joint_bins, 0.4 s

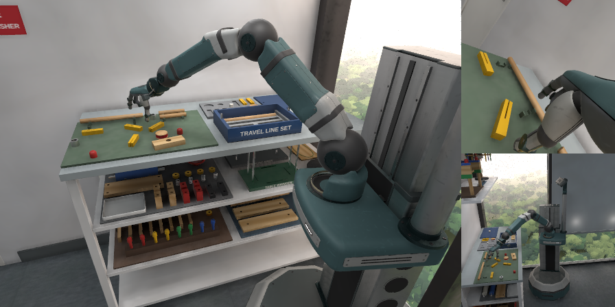R joints 40 41 77 7 0, 649 -468 72, 24 -20 -95, 73 -60 31, 55, tips 15 -1 124, 15 94 125, 6 43 74. Torso joints 472. Base. Camera 378 573 460, -7 -87 -49, -100 8 1

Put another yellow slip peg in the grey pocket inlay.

128 130 128 126 128 145 128 128 128 128 128 128 128 128 128 128 128 128 128
